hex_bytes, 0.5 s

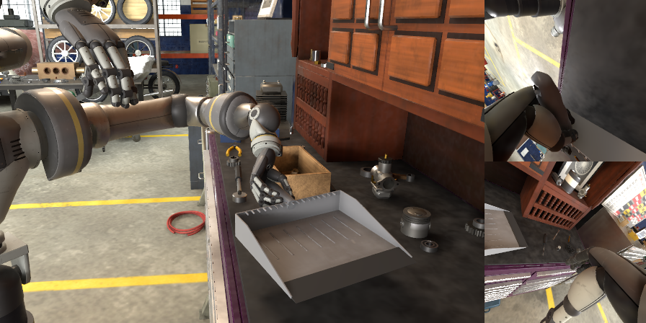R -185 95 573, 0 100 0, 78 0 -63, 81, tips 13 -10 103, 18 89 104, 3 90 105, -11 90 102, -24 88 86. L 87 350 785, 62 45 -65, 76 -54 36, 12, tips 12 -24 104, 18 -44 105, 3 -54 105, -10 -47 101, -23 -46 92. Camera 467, 0 32 95, 100 0 0

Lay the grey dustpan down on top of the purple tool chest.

800800800800800800000800800800800800800800800800800800800800800800A75640A1A8647BD84AFFF800800800800800800800800800800800800800800800
